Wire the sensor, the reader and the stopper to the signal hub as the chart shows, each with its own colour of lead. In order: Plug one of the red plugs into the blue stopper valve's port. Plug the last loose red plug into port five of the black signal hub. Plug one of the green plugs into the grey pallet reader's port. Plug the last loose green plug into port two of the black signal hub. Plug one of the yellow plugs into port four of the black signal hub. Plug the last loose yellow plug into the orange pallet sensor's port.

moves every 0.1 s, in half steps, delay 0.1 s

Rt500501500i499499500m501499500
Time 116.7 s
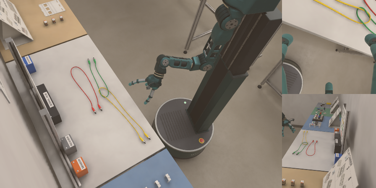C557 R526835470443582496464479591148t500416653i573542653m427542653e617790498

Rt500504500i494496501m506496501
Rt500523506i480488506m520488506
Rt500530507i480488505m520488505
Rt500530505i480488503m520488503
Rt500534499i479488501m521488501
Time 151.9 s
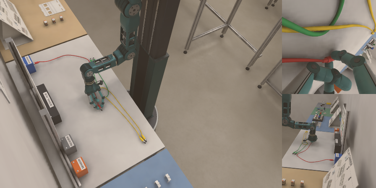C557 R463849445541565436535424445021t500529606i512507654m488507654e500790508

Ri489494495m512493494
Ri488493493m512493493
R500502500
R500496500
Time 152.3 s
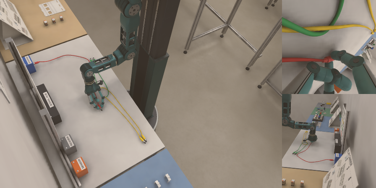C557 R463848445541565436535424445021t500529606i511506654m488507654e500790508

R500484500t500499497
R500452500
R500426500
R500444500
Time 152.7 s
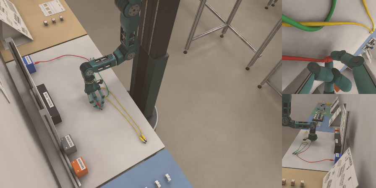C557 R463842445541565436535424445020t500529604i511506654m489507654e501790509

R502478500500500500500
hold
hold
R478496490500514500500
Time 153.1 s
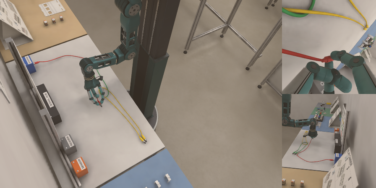C557 R463837445541565436535424445019t500528603i511506654m489507654e501790509

R456492482500530500500
R443490479500538500500
R445490478500536500500
R445490478500536500500
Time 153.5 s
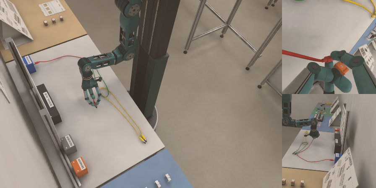C557 R455836442530565430525424440019t500528603i511506654m489507654e498790507

R445490478500538500500
R447490478500538500500
R447490478500536500500
R447490480500536502500
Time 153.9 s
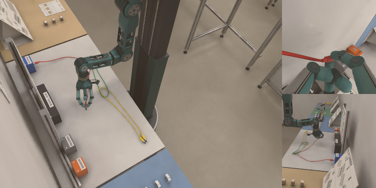C557 R443834438510565425508424435019t500528603i511506654m489507654e494790505

R448492486500538502500
R451492497500538500500
R453494511500536500500
R455494529500536500500
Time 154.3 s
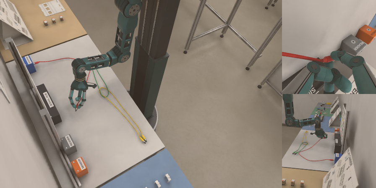C557 R432832435490565425491424435019t500528603i511506654m489507654e491790502

R456494543500536500500
R457496553502538500500
R458498555502538500500
R458498555502538500500
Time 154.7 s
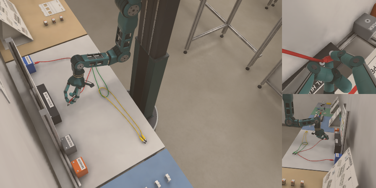C557 R422831443471566430474425440019t500528603i511506654m489507654e492790503

R458498555502536500500
R458496555502536500500
R458496555500536500500
R457496553500538500500
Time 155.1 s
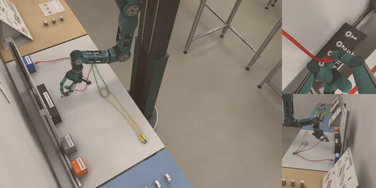C557 R412830456452567443457425449019t500528603i511506654m489507654e492790504

R457496553502538500500
R457496553502536500500
R459498551502534500500
R474498534502522500500
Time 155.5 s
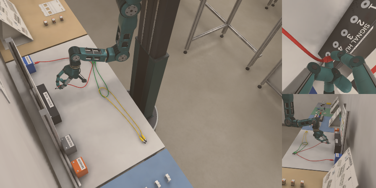C557 R404829467440567456446426460019t500528603i511506654m489507654e490790504

hold
R500500500500502500500
hold
hold
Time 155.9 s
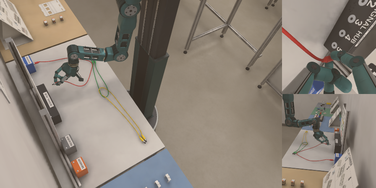C557 R400829471436567462442426465019t500528603i511506654m489507654e489790504

hold
hold
R493522495
R486544491
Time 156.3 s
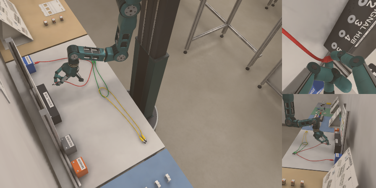C557 R400831471436567462442426465019t500528603i511506654m489507654e489790504

R481552487
R479544486
R477526484
R479508486
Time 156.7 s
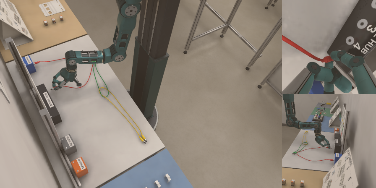C557 R395840468436567462442426465019t500528603i511506654m489507654e485789503

R486500491
hold
hold
hold
R498500500
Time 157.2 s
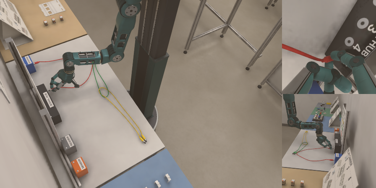C557 R393840466436567462442426465019t500528603i511506654m489507654e483789502

R496500499
R486500493
R479500488
R482500489
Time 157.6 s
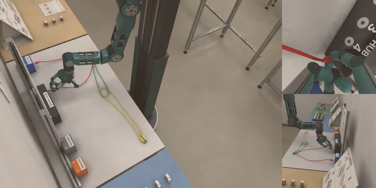C557 R392840466436567462442426465019t500528603i511506654m489507654e480789501

R491498494500500500500
R493498495
hold
R493500497
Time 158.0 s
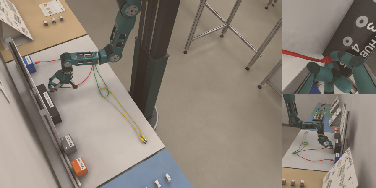C557 R391840465437568462442426465019t500528603i510506653m489507654e480788501

hold
Rt500501501i506504500m496503500
R493500497500500500500t500500499i506503500m494503500
hold
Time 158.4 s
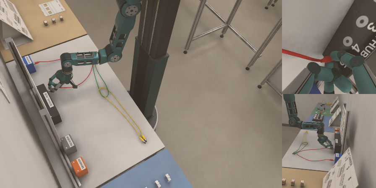C557 R391840465437568462442426465020t500528604i511506653m488507654e480788501

Ri505503500m495503500
Ri502501500m499501500
Rm500500499
Rt500500501
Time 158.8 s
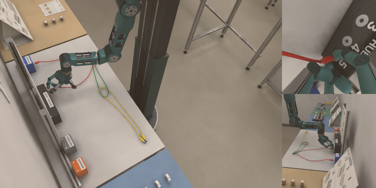C557 R390840465437568462442426465029t500528602i517510653m482510654e479788500

hold
Rt500501502
Rt500501502i500500499
Rt500501503
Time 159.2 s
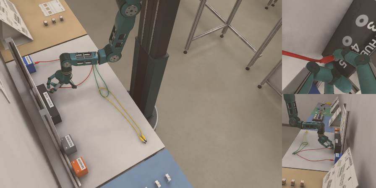C557 R390840465437568462442426465029t500529604i517510653m483510653e479788500

hold
hold
R509502506500498498500
R519504515502496498500
R524504520502496498500
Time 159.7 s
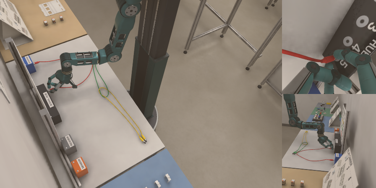C557 R392841466438569462442427464029t500530607i517510652m483510653e480789501

R522504518502496498500
R514504509
hold
R500500500
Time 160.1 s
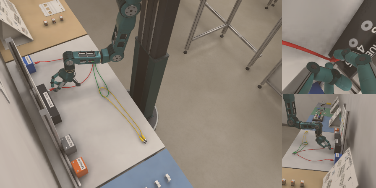C557 R395841468439569461442428463029t500530607i517510652m483510653e483789502

hold
Ri492495501m508495500
Rm509495500
Ri491495500
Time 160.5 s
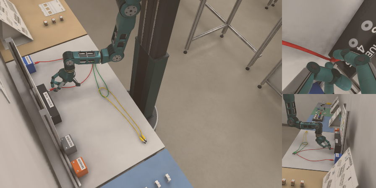C557 R395841468439569461441428463025t500530607i514508653m486508653e483789502

Rm505497499
Ri492495497m507496498
Ri489494495m510494496
Rt500500499i487492493m513493494
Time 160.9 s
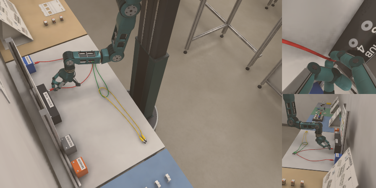C557 R395841468440570461441428463018t500530607i510506654m490506654e483789502

Ri485492492m515491492
Ri484491490m516491490
Ri483490489
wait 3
R497498496
R495496493
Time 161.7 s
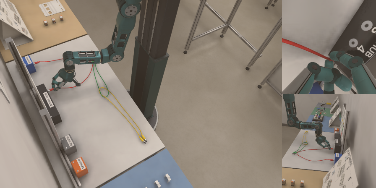C557 R395841468440569461441428463017t500530606i509505654m491505654e483789502

R490494490
R484496489t500499499i497498498m504498497
R479496488i495497497m505497496
R477496486i494497496m507496495
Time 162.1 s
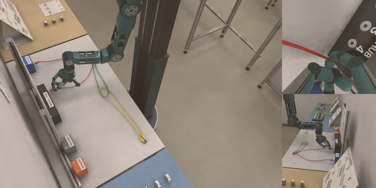C557 R395841468440570462441429462017t500529605i509505653m490506654e482789502

R477498486i493496495m510494493
R484500489t500501501i492495495m513492493
R491498494t500501502i490494495m514492493
R496496499
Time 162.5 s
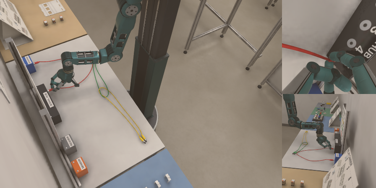C557 R394841467440570461441429462017t500529605i509505652m490506652e480789501

R500498502
R505500503
R505500503
R505500503t500499498i496497499m504498499
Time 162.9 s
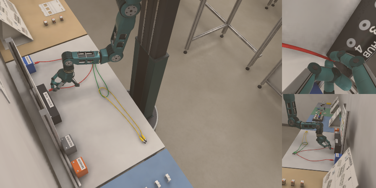C557 R394840467439569461441428463018t500530607i510506653m491505653e482789502

Ri493496498m506497498
Rt500500499i491495497m508496497
Ri502501499m497502499
Rt500500501i508505499m492505499
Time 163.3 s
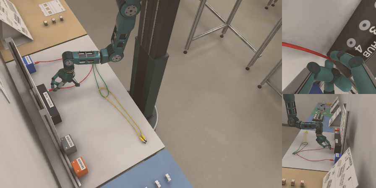C557 R394840467439569461442428463018t500529605i510506655m490506654e482789502

Rt500500501m492505499
Ri508505499m490506500
Rm496502500
Rt500500499i502501500
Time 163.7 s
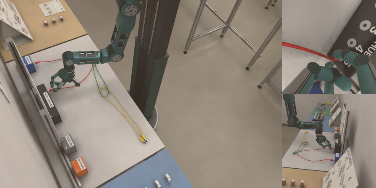C557 R395840468439570461441428463031t500529606i518510653m481511653e482789502

Rt500500498
Ri499500500m501499499
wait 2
Rt500500501
Rt500500502
Rt500500502
hold
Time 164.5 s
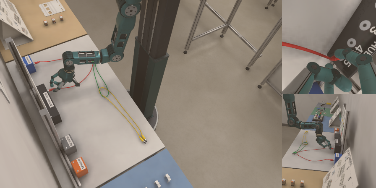C557 R395840468439569461441428463032t500529606i519511653m482511652e482789502

R496500503 B499500502
R493500504500502500500 B498500506
R491500504 B497500511
R489498504500502500500 B495500515
R485498507500504500500 B494500518
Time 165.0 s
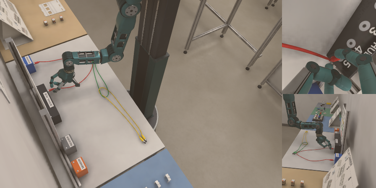C557 R395841467440569461442428462032t500529606i519511653m482511652e482789502

R482500512 B493500520
R480500514500506500500 B493500522
R476500515500506500500m502499500 B492500522
R475500517500506500500m504498500 B492500522
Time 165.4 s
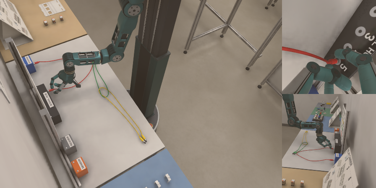C557 R396840464441570459442428461033t500529606i519511653m480512653e483788501

R475502517500506500500m506497499 B493500520
R477502517500506500500m509495498 B494500518
R479502516500506500500m511494496 B495500515
R483502516500506500500m512493495 B497500511
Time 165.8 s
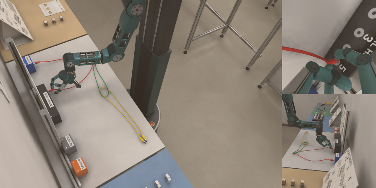C557 R396840464441569459443428461033t500529606i519511653m480512654e483787501

R487502515m512493494 B498500507
R491502514500504500500m509495494
R494502513m505497496
R496502513502504498500m499501499
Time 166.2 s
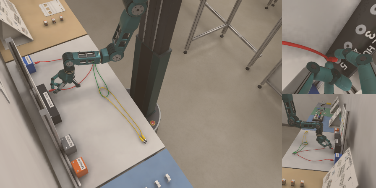C557 R395840466440569460442428462027t500529606i519511653m488507649e483787502

R498500509m492505503
R497500505m492505504
hold
Rm498501502
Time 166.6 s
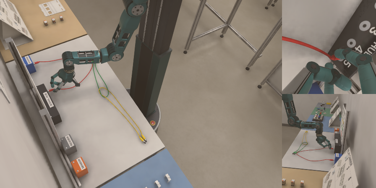C557 R394841468440570461441429462031t500529606i519511653m482510651e482787502

hold
hold
R511476506
R521456514500504502500
R532458528500516502500
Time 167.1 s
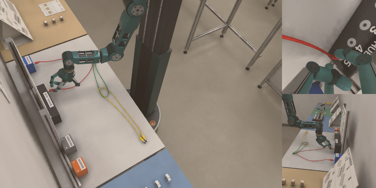C557 R396837468440570462441428462032t500529606i519511653m481511653e484788502

R538474537500528502500
R541490541500536500500
R537498542500538502500
R534502540500540502500
